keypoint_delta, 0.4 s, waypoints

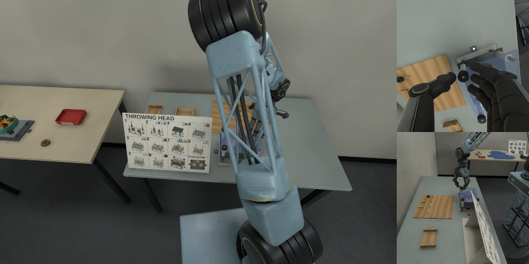R 304 742 605, 0 100 0, -47 0 -88, 32, tips 0 -27 176, 30 22 177, 0 28 179, -30 23 177. Base. Camera 1713, 0 79 62, 100 0 0

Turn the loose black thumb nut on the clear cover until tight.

R500500499494500508502500494t500498500i500504501m500500500r500504501 B500500500
